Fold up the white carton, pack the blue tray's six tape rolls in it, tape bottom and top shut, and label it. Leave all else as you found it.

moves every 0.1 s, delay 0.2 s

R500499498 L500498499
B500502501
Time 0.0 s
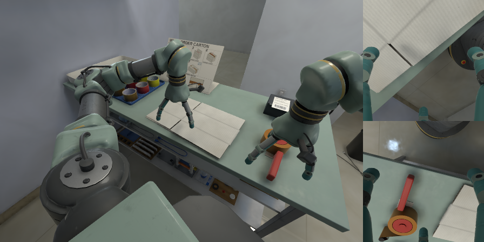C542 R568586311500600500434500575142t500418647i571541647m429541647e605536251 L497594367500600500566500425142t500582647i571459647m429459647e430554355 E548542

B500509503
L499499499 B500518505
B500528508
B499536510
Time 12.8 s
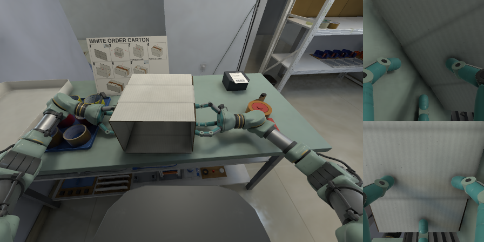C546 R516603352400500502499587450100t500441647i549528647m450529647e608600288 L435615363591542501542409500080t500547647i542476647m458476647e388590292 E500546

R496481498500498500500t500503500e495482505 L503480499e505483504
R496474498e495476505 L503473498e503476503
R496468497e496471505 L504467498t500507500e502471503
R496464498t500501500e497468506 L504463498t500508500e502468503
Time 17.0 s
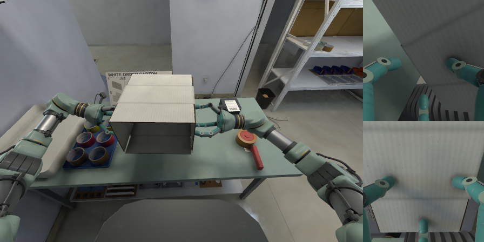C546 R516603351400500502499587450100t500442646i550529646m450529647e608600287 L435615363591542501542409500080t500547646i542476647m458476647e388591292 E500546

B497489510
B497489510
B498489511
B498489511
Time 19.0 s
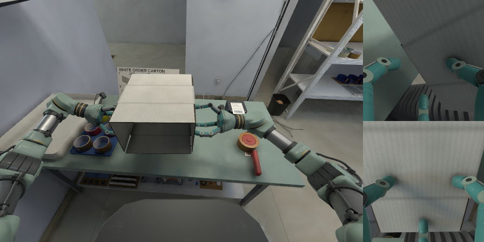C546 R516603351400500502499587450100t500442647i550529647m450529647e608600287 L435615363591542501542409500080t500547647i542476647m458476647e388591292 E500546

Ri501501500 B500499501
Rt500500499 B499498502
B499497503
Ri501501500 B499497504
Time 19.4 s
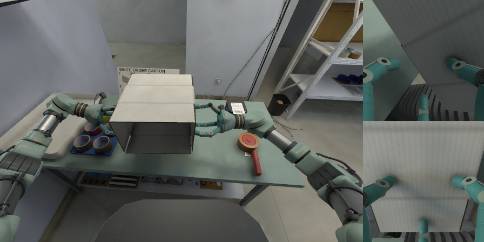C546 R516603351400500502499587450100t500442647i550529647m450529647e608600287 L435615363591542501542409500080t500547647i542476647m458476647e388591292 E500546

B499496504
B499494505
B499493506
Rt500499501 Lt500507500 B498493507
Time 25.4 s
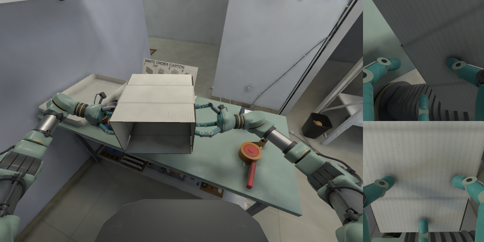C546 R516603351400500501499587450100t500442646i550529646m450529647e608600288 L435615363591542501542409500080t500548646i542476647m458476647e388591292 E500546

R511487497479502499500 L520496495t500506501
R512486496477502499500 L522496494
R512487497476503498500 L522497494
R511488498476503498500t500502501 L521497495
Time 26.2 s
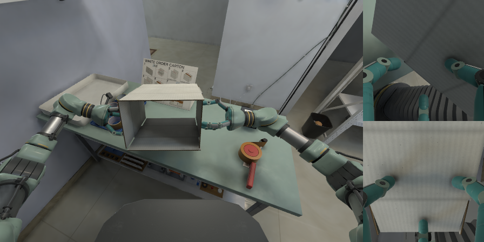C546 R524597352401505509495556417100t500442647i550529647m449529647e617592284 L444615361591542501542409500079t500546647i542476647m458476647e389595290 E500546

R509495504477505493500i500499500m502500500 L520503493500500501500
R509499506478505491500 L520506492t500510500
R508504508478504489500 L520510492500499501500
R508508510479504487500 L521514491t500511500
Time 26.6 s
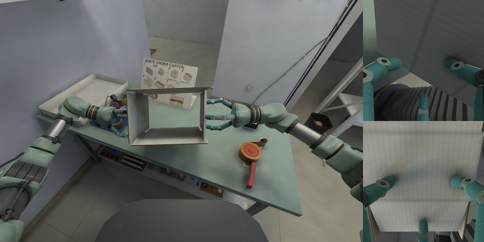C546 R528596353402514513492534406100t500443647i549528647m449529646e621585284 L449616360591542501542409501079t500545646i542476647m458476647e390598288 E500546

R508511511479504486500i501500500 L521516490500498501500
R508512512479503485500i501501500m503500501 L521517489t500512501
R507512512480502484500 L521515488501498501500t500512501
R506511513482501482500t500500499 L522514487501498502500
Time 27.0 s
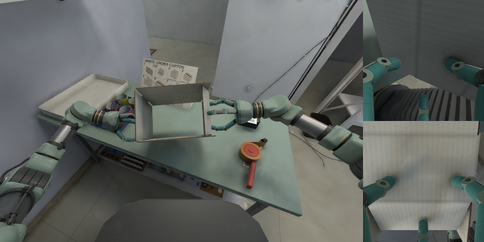C546 R532600357405529512491512401099t500443647i550528647m450529646e622578288 L454622357590543503543410502079t500545646i542476647m458476647e391603285 E500546

R505510515483499481500m501501501 L523511487501498502500t500513501e510518490
R505509516484498479500 L523509486500498502500
R505508517485496478500m499502501 L524509486500497501500
R504508517486495478500t500501501 L524508486500497501500
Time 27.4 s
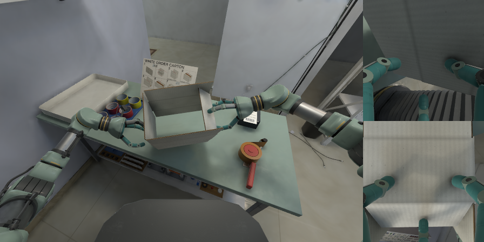C546 R536603362411545507491496401099t500442646i551528647m452528646e620572293 L459626354590544505544410502079t500546646i542476647m458476647e392607282 E500546

R504508516488494478500i499502499 L525509485500497502500
R503509516491492477500i498502499m499500500 L526508485500497502500
R502509516493490476500t500504500 L527508484500496502500
R502509516495489476500t500505500i497502500 L528507483500496502500
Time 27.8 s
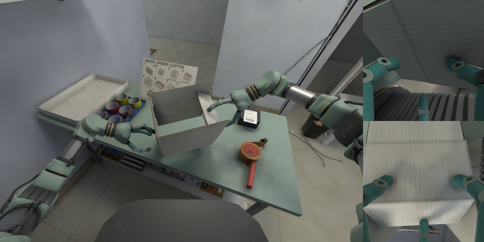C546 R539608368425566493493483402103t500439647i552528646m450530647e609561306 L466630349589546509545411504080t500547646i542476647m458476647e395613276 E500546

R501509515496489477500 L528507483500496502500
R502509514497488477500t500506501 L529508483500496502500
R502510513500487478500i496502501 L531509483500495502500
R502510512504485479500t500506501 L533509483500495503500
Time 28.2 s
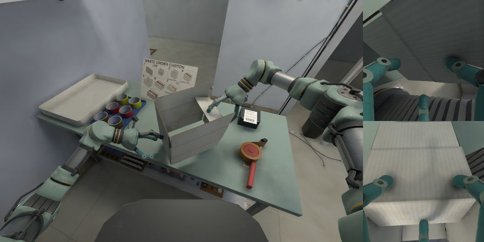C546 R542611373442580483499479402103t500440646i552529646m449530646e597555314 L473633345587547512547412506080t500547646i542476647m458476647e396617273 E500546

R502511511507484481500i495501501m501499501 L535510483500495503500
R502511511508483482500t500505500i493498501m504497501 L536509483500494503500e521517491
R502512510509482483500t500509500i488494500m510493500 L537510483500494502500e524518490
R501514509509482484500t500514499i481490499m517490499 L538510483500494502500t500511500e526518490
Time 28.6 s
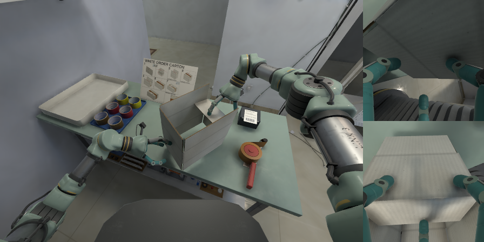C546 R545616379466592480511483402102t500440647i552529647m450530647e578552321 L484638338585550517549413509080t500547647i542476647m458476647e401623267 E500546

R501515508510482486500t500516499i480490498m517490498 L537511484499494502500e526517492
R500516506509484489500t500513499i486495499m511494499 L534512486499494503500
R499517503506489493500t500507500i493501500m502498500 L524514492
R497517499t500504500i498503501m497501501 L515515496
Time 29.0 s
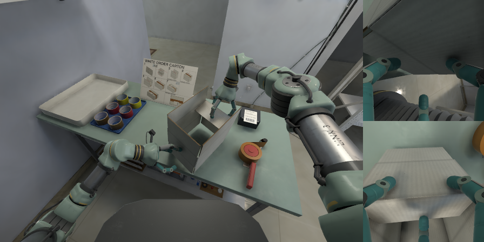C546 R547622383485598485527490404084t500445646i544521646m461523646e571552323 L494642333583552521550414513080t500547646i542476647m458476647e408628263 E500546

R496513497t500503500i499504500m495502501 L506512500
R495507495t500502500i500505500m494503501 Lt500507501
R495502495500499500500t500508500i493503500m500499500 Lt500503501
Ri493503500m502499500 Lt500500501
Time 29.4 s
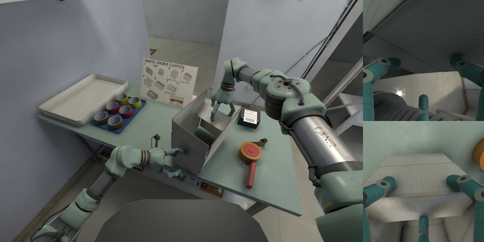C546 R547627385489599487532491406089t500443646i548520646m457525647e568555324 L497646332583552523550414513085t500555646i542476647m458476647e410630261 E500546

Rt500508500i494503501m502499500 Lt500498501
Rt500507500i494504501 Lt500497501
Ri495504501m501499500 Lt500496501
Lt500496500
Rt500506500 L496492497497498502500t500509500i510494500m490494500
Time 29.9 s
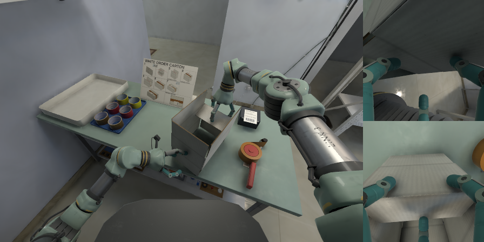C546 R547627385489599487532491406090t500443647i547520646m457525647e568555324 L497646332583551523550414513084t500553647i542476647m458476647e411630260 E500546

Rm501499500 L485477487493496503500t500522500i517490500m483490500
L475458482487492506500t500532499i520488500m480488500
L469441484479488508500t500532496e473476526
L469433489473485510500t500522494e476467544
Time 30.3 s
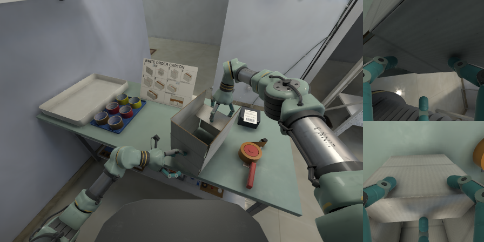C546 R547627384489599487532491406090t500445647i546522647m455526646e568555323 L496645330582553523550415516097t500555648i550471647m450471647e409630260 E500546

Rt500495500i505505500m495503500 L470431494469483511500e481460557
L472432499468482511500t500503498e485453564
L474435501468482511500t500491503e490449565
Ri503502500m497502500 L477437503468481511500t500486504e495446563
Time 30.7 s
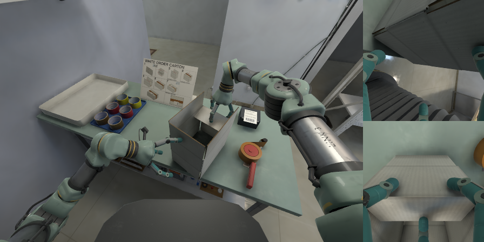C546 R546627384489598487532491406087t500448647i544525647m455526647e568555324 L486626327574565519553427543140t500588643i563463647m437463647e401621270 E500546

Rt500499500 L479440506468481511500t500488504e500444559
L483446508472478510500t500493502
L488454509480474509500
L493462509487469510500t500499500e500457531
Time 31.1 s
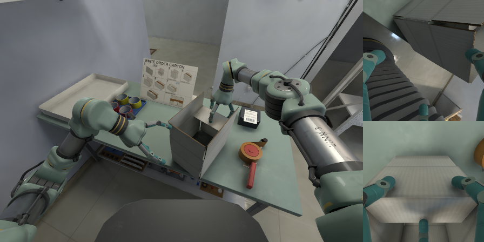C546 R546627384489598487532491406099t500443647i550529647m450529647e568555323 L477605328561579506547459578132t500575647i563463647m437463647e399601293 E500546

L496467510493466511500e497455527
L498470511495465511500e496447526
L501474514495465511500e499443526
L505477516495464511500e503440526
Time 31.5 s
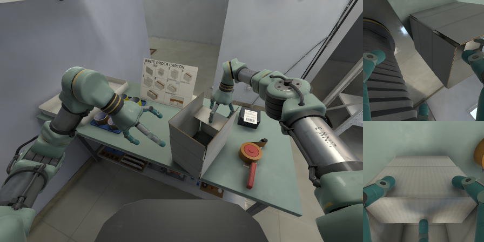C546 R546627384489598487532491406099t500442647i550529647m450529647e569555323 L474594331551586510525475594131t500573647i563463647m437463647e399590301 E500546

L508481519494464511500e510439526
L511483520494464511500e519437526
L514487523494464511500e526439525
L519492525493465512500e536444525
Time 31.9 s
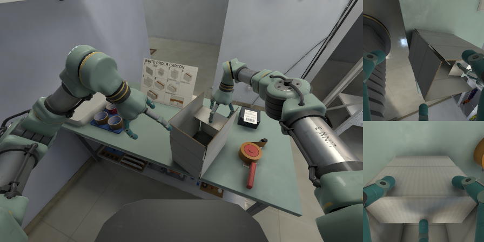C546 R546627384489598487532491406099t500442647i550529647m450529647e569555323 L475587337531593522484482597131t500573647i563463647m437463647e401566311 E500546

Re495505500 L525498528492465512500e547450524
L533505532491466513500e559458524
L541513536490466513500e573467523
L541526534491471512500e574481519
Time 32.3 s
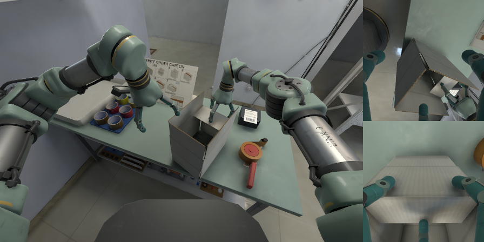C546 R546626384489598487532491406099t500442647i550529647m450529647e569554323 L480584344512597522454486588131t500573647i563463647m437463647e409552317 E500546

L534540527493478509500e561500513
L526544520496486506500
L520536518
L519524520
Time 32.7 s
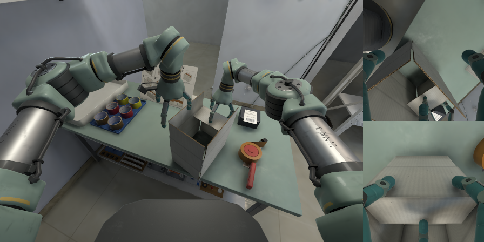C546 R546627384489598487532491406100t500442647i550529647m449529646e568555323 L491592355492599512429486569131t500573647i563463647m437463647e430544323 E500546

L521514524
L523512526
L525514527
L524518526i496501501
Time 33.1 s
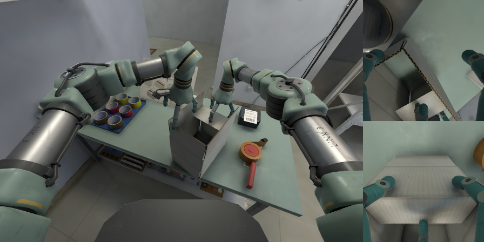C546 R546626384489598487532491406100t500442647i550529647m449529646e569554323 L498601362489599509425486565132t500573647i565463646m437463647e442548325 E500546

L522523525i492501502
L518528521i490501502
Ri500501499 L515531517i490501503
Rm501499500 L511532512i490501503
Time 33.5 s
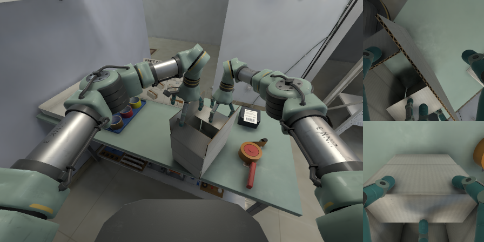C546 R546626384489598487532491406100t500442647i550529647m449529646e568554323 L507607372489599508426486565134t500573647i569463645m437463647e458552324 E500546

L507530508i490502503
L504523505i490502502
L501514502i490502502
Rm502500501 Li491502502
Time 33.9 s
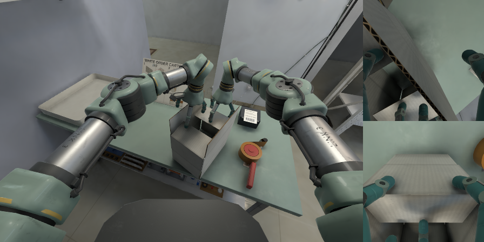C546 R546626384489598487532491406101t500442647i550529646m449529646e568554323 L510617376489599508426486565132t500574647i565463646m437463647e465557322 E500546

hold
hold
Li496501501
R500496497 Li497501501
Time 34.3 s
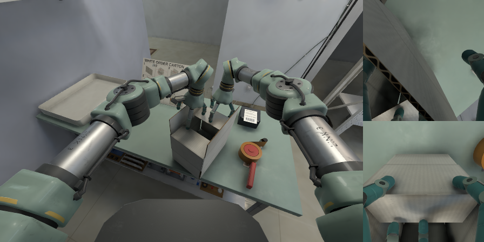C546 R546626384488598487532491406101t500442647i550529646m449529647e568554323 L511620377489599509426486565129t500573647i560463647m437463647e466558322 E500546

R508480500501502498500i500500501m502499500 Li498501501
R518460503502504497500 Li499501500
R528442500503508495500
R532435492504511494500m501500500 Li500502500
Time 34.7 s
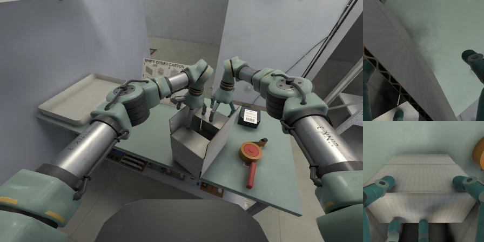C546 R547624384489599487531491405101t500442647i551529646m450529647e568554323 L511620377489599509426486565129t500573647i560463648m437463647e466558322 E500546

R532433480505514493500m499501500e547445484 Li501502500
R529436470505516492500e551446476
R522444458505517493500 Li502501500
R515454449506518494500 L498501498
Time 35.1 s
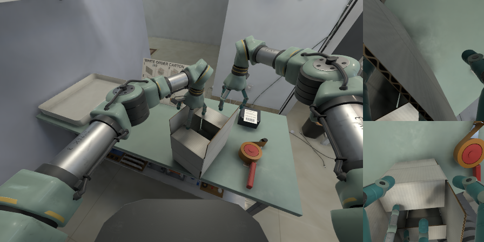C546 R559602381495600494517494402100t500442647i551529647m450529647e584535318 L511620377489599509425486565129t500573647i561464647m437463647e465558322 E500546

R505469439505517496500 Lm500500499
R497482431505517498500 Li502501500
R490496426504515501500 Li503500499
R486507425503514504500
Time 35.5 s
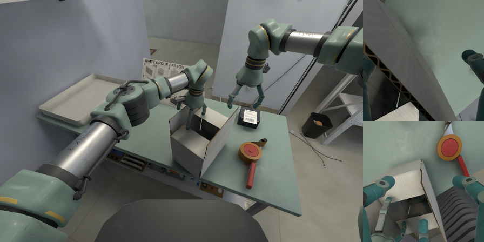C546 R562591367500600500499500400100t500442647i551529647m450529647e598525309 L511620377489599509425486565129t500573647i561464647m437463647e465559322 E500546

R486522437502510505500 Li503500499
R487535453501507505500
R486536477500504504500 L499501496
R482527497501502504500 L501502493500499500500
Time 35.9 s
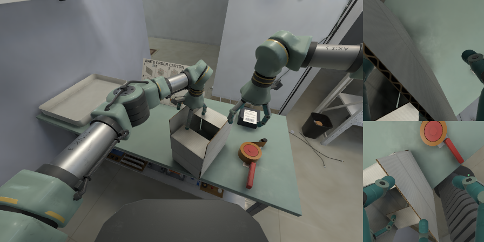C546 R558595344497600505484504401100t500442647i551529647m450529647e615528297 L511620377489599510425486565130t500573647i563464646m436464646e465559323 E500546

R476516511503501505500 L505504488i501499500m500500501
R473511518505500507500 L508506484500498500500
R473512519507500509500 L510506483m501499501
R475516519509500510500 L510505485i500497501
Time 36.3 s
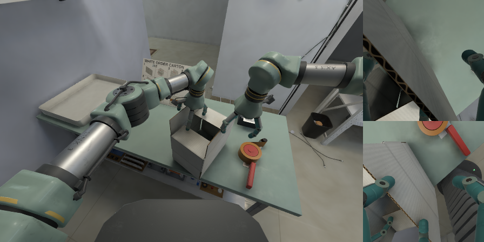C546 R552603345492599507482506402100t500442647i551529647m451530647e614534300 L512621375490599509424486564131t500573647i564465646m435465646e465559322 E500546

R477522517509500511500t500499500 L508504488
R479527516510499511500m498498499 L506504491m502498500
R481531514509499511500t500498500m497498499 L503502494i498496500m502497500
R484533512509500510500t500498500m496498500 L501500496t500499500
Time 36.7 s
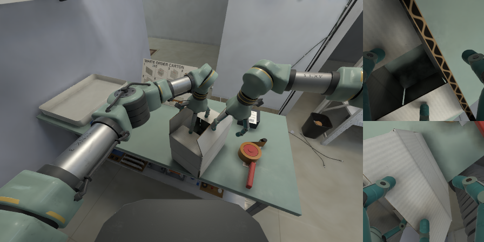C546 R545609351481597517481513403099t500443647i551529647m452530647e613541302 L515621372490599510424486563131t500574647i565465647m436465647e465560323 E500546

R489531508507500509500 L499498497
R493528505506500508500e505525496 L498496497i498498500
R496525502506500506500m497498501 L498494498m502498501
R498524500505501505500t500501500 L497493498i498500500
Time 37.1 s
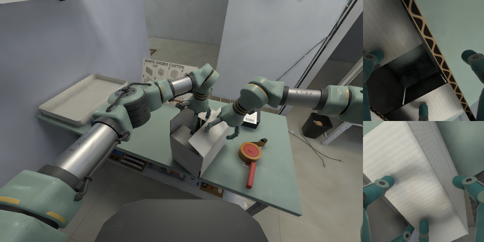C546 R540618355470592525480519404101t500441647i551529647m450530646e615551301 L515621372490599509424486563131t500573647i564462647m437463647e466560322 E500546

R498518499504501503500 L497494499t500500499
R499511499 Li499501500m500501500
Li500501500m499502500
Rm502499500 Li501502500m499502499
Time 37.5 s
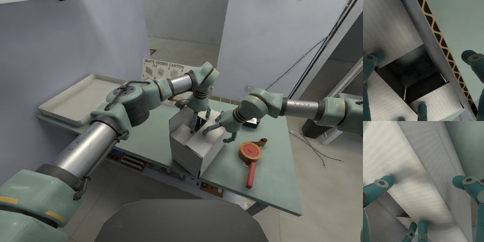C546 R540623355465589529478522405102t500441646i551529647m447528646e616555299 L515619372489599509424486563130t500573646i562462647m438462647e465559323 E500546

Lt500500501
Rm503500500
Rm504500501 Lm499500500
Rm505500501
hold
Rm506500501 L498498498
hold
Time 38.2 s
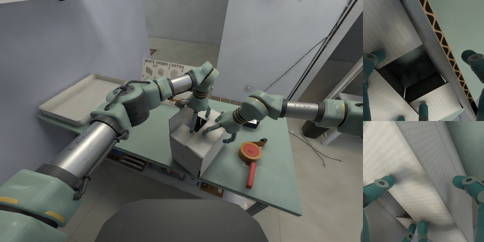C546 R540624355465589530478523405102t500442646i551529647m447529646e617555299 L515619372489599509424486563130t500573647i563464647m437464647e465558323 E500546

Rm507500501
Rt500501501
Rm507500501
Rm508500500
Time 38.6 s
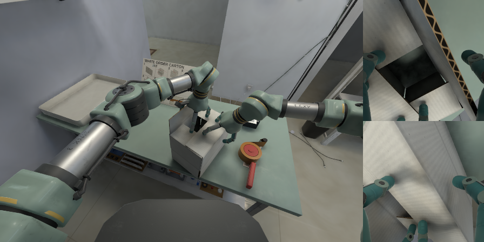C546 R540624355464589530478523405102t500442647i551529647m448529647e617555299 L515619372489599509424486563130t500573647i563464647m437464647e465558323 E500546

Rt500501500 L498491499
L496469500
Rm508499500 L494447501
L493432502
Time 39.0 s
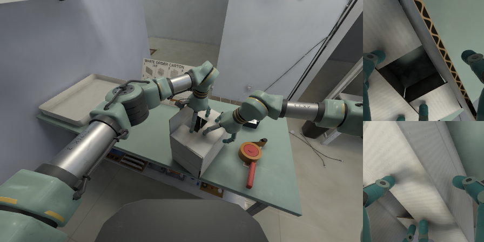C546 R540624355464589530478523405101t500442647i551529647m449530646e617556299 L515617372489599509424486563130t500573647i563464647m437464647e465557323 E500546

L491431501500498499500
L486442499500494499500
R500502498t500499500 L480457497499489499500
R500502498 L472476494499483498500
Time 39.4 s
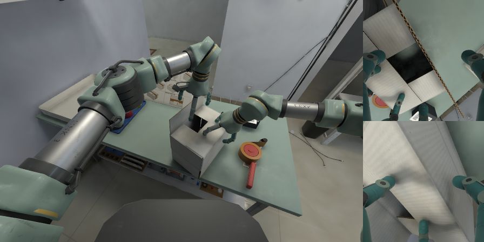C546 R540624355464589530478523405100t500443647i551529647m449529646e617556299 L512596373490599510423486562130t500573647i563464647m437464647e463543323 E500546

Rm508499501 L468488492499478498500
L464496490499476498500
L464498490499475498500
Rm507498501 L464500489498475497500
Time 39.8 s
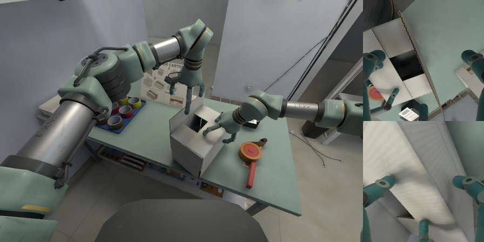C546 R540624355464589529478523405100t500442647i551529647m450529646e617556299 L504590371490599507413488547130t500573647i563464647m437464647e456539324 E500546

L469508490498477497500
L478526491499483498500
L492537490
L508533485500496500500e501529502
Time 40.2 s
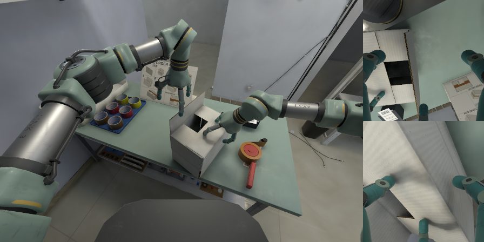C546 R540624355464589529478522405100t500442647i551529647m450529647e617556299 L494591368491600503403491523130t500573647i563464647m437464647e444541325 E500546

L520520480
L528512475e516510501
L530512474e517509500
L529517474e518511500
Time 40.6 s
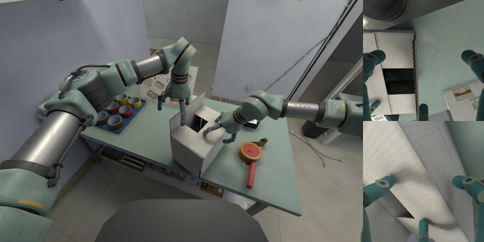C546 R540624355464589529478522405100t500442647i551529647m450529647e618556298 L498601363491600503402491517130t500573647i563464647m436465647e442550325 E500546

Rm505498501 L525525476e518518500
L522532479m503496500e517524499
Rm502497501 L517536484m505494501
L512535488
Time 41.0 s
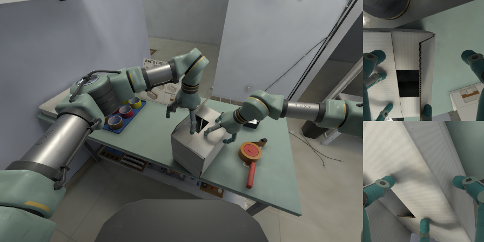C546 R540623355464589529478522405099t500442647i551529647m453530647e618556299 L506608357492600504402491515131t500573647i563464647m431470646e447554326 E500546

Rm501497501 L507533492m508493502
L503530495m508494502e507516498
Rm501497501 L501524497m508493501e507509499
L500516498m509493501
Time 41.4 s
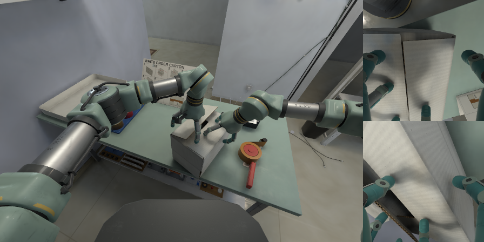C546 R540624355464589529478522405100t500442647i551529647m451529647e617556299 L509618354492600504402492516131t500573647i563464647m433466646e449562325 E500546

Rm501498500 L499509498m509493501
Lm508495501
hold
Lm506499501
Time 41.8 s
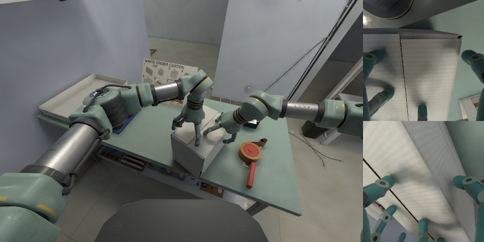C546 R540624355464589529478522405100t500442647i551529647m450528647e617556299 L510620354493600502402493516132t500573647i564463646m437460646e449562325 E500546

R500501499t500497500i502501500m499501501
R509488498499503497500t500489500i509505500m491506501 Lm506500501
R520472497497507497500t500487499i512507499m486509500 Li498501501m506501501
R537463498495516495500i509505499m488508499
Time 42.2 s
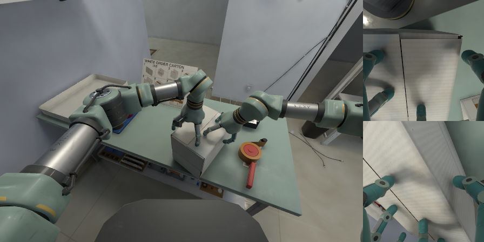C546 R541624355465589529478522405106t500438647i553531647m448530647e617555299 L510620354494600502402493516132t500573647i564463646m439459646e449562325 E500546

R551466500492524495500m495503499 Li497502502m505502501
R560480499490530494500t500498500
R563494498489533495500e514487483 Li496503502m504503502
R562509496489535495500 Lm504504502
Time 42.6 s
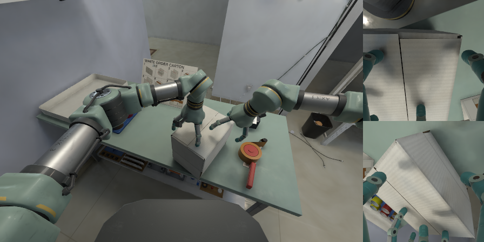C546 R552615355474592529462518409127t500429646i561536646m437536647e621550295 L510620353494600502402493517132t500573647i565462646m439459646e449562324 E500546

R559520494489535496500 Lm504505502
R554529493489536497500 Lm504505502
R550536492489536498500 Lm504506502
R543541492489536498500 Li497503502m504507502
